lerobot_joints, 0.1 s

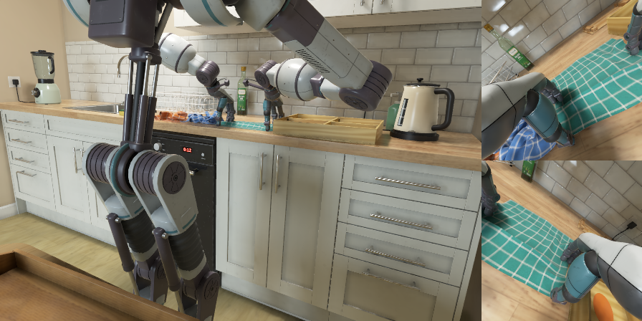R joints 59 39 -67 114 25 -82 67, 643 -80 930, 0 -1 -100, 100 -1 0, 76, tips 22 14 154, 29 109 155, 6 111 154. L joints 104 47 -123 115 35 -57 93, 646 167 930, 1 1 -100, -100 0 -1, 85, tips 21 -3 154, 30 -106 155, 6 -111 155. Torso joints 553. Base. Camera -654 -606 1128, 86 45 -25, 47 -88 3
{"right_j1.pos": 59.5, "right_j2.pos": 39.4, "right_j3.pos": -67.5, "right_j4.pos": 113.6, "right_j5.pos": 25.3, "right_j6.pos": -81.8, "right_j7.pos": 67.0, "right_grip.pos": 64, "right_thumb_x.pos": 21.7, "right_thumb_y.pos": 14.0, "right_thumb_z.pos": 153.6, "right_index_x.pos": 29.2, "right_index_y.pos": 109.3, "right_index_z.pos": 155.4, "right_middle_x.pos": 5.6, "right_middle_y.pos": 111.1, "right_middle_z.pos": 154.3, "left_j1.pos": 103.9, "left_j2.pos": 46.7, "left_j3.pos": -122.8, "left_j4.pos": 115.1, "left_j5.pos": 34.6, "left_j6.pos": -56.8, "left_j7.pos": 93.5, "left_grip.pos": 71, "left_thumb_x.pos": 21.3, "left_thumb_y.pos": -3.5, "left_thumb_z.pos": 154.2, "left_index_x.pos": 29.7, "left_index_y.pos": -105.9, "left_index_z.pos": 155.3, "left_middle_x.pos": 5.7, "left_middle_y.pos": -111.1, "left_middle_z.pos": 154.8, "t1.pos": 552.6, "forward.pos": 0.0, "left.pos": 0.0, "turn_left.pos": 0.0}

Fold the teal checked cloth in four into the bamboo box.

{"right_j1.pos": 59.5, "right_j2.pos": 39.3, "right_j3.pos": -67.5, "right_j4.pos": 113.3, "right_j5.pos": 25.5, "right_j6.pos": -81.7, "right_j7.pos": 66.8, "right_grip.pos": 63, "right_thumb_x.pos": 21.7, "right_thumb_y.pos": 12.6, "right_thumb_z.pos": 153.1, "right_index_x.pos": 30.2, "right_index_y.pos": 107.6, "right_index_z.pos": 154.3, "right_middle_x.pos": 5.6, "right_middle_y.pos": 109.2, "right_middle_z.pos": 154.1, "left_j1.pos": 103.7, "left_j2.pos": 46.5, "left_j3.pos": -122.8, "left_j4.pos": 114.6, "left_j5.pos": 34.5, "left_j6.pos": -56.5, "left_j7.pos": 93.5, "left_grip.pos": 46, "left_thumb_x.pos": 22.4, "left_thumb_y.pos": -24.2, "left_thumb_z.pos": 153.6, "left_index_x.pos": 29.7, "left_index_y.pos": -95.5, "left_index_z.pos": 154.9, "left_middle_x.pos": 5.7, "left_middle_y.pos": -104.1, "left_middle_z.pos": 153.5, "t1.pos": 551.8, "forward.pos": -0.1, "left.pos": 0.1, "turn_left.pos": 0.0}
